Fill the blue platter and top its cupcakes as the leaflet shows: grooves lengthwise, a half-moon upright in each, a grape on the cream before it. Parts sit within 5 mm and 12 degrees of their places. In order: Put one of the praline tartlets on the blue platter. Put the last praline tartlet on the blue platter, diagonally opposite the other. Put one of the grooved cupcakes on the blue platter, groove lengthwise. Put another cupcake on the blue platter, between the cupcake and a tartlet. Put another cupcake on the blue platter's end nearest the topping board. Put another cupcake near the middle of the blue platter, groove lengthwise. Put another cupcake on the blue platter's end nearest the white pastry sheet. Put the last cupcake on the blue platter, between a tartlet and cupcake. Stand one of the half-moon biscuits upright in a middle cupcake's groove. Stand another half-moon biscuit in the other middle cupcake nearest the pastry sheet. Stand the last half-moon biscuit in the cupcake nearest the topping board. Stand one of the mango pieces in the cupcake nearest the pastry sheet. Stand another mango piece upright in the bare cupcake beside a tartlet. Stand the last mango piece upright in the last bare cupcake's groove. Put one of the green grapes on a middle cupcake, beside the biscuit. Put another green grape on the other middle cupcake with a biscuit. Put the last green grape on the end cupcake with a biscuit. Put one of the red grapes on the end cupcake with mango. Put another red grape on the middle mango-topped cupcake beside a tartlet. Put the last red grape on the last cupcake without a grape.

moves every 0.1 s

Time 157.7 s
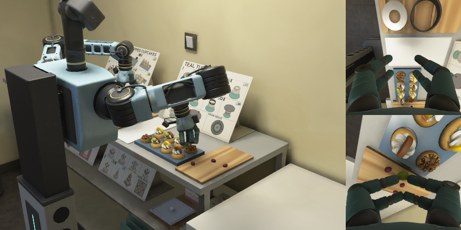C522 R518678608529596494520500598012t519486608i519514608m481506608r481494608e529595547 L449654681500600500576500565043t519530631i519470631m481470631r481529631e373598688

R489500503500477500500
R489500503500478500500
R489500502500478500500
R489500503500478501500
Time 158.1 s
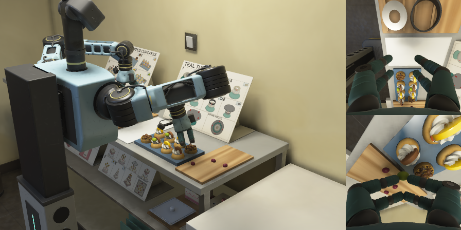C522 R515679610530595501497500600012t519486608i519514608m481506608r481494608e529595546 L449654681500600500576500565043t519530631i519470631m481470631r481529631e373598688

R489500502500478501500e500496497
R489499503500478500500
R489499503500477500500
R489499503501477500500
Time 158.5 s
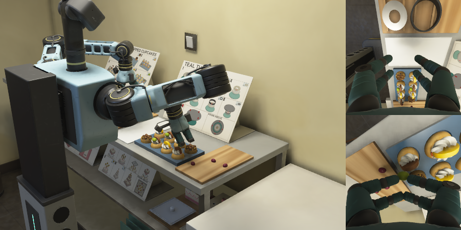C522 R511679611528596509469500595012t519486608i519514608m481506608r481494608e529594546 L449654681500600500576500565043t519530631i519470631m481470631r481529631e373598688

R489499503501477500500
R489500503501478500500
R490500503500479500500
R491500502500482500500
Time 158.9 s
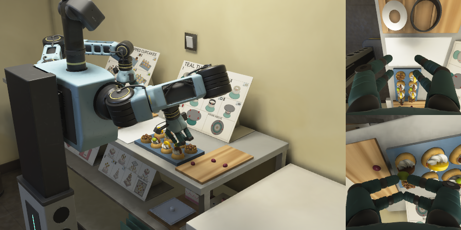C522 R507679613525596516446500584012t519486608i519514608m481506608r481494608e529594544 L449654681500600500576500565043t519530631i519470631m481470631r481529631e373598688

R493500501500485500500
R495501501500490500500
R497503500500494500500
hold
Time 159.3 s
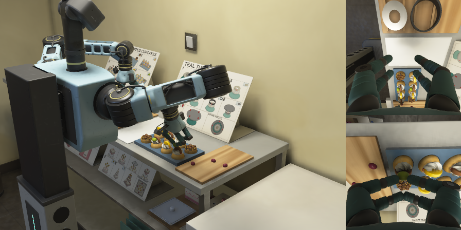C522 R505679614522596519435500576012t519486608i519514608m481506608r481494608e529594544 L449654681500600500576500565043t519530631i519470631m481470631r481529631e373598688

R499502499
hold
hold
hold
R499506498
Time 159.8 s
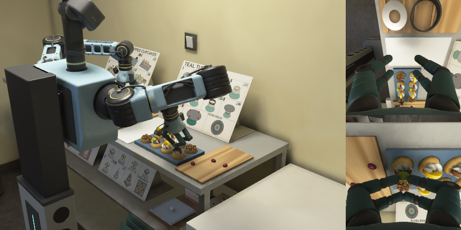C522 R505680614522596519434500575012t519486608i519514608m481506608r481494608e529594544 L449654681500600500576500565043t519530631i519470631m481470631r481529631e373598688

R499512498
R499514498e500505505
R500512499e500504505
R500507499
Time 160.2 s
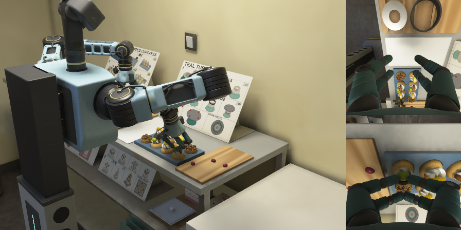C522 R505684614522596519434500575012t519486608i519514608m481506608r481494608e529596546 L449654681500600500576500565043t519530631i519470631m481470631r481529631e373598688

hold
hold
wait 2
Rm500498499r500502499
Rt500501500i500499500m500499500r500501500
